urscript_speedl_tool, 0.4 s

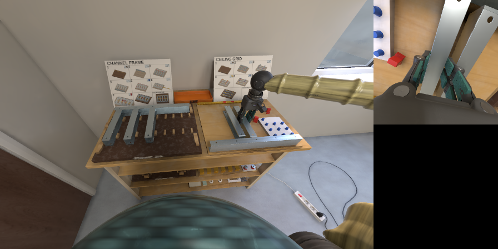R 328 490 520, 0 100 1, -100 0 -8, 34. Base. Head 0 46. Camera 553, 0 72 70, 100 0 0

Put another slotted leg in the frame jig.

speedl(in_tool([-0.001, 0.001, -0.050, 0.00, 0.00, 0.00]), a=5)
rq_move(255)
set_base([0.000, 0.000, 0.000])
set_head([0.00, 0.00])
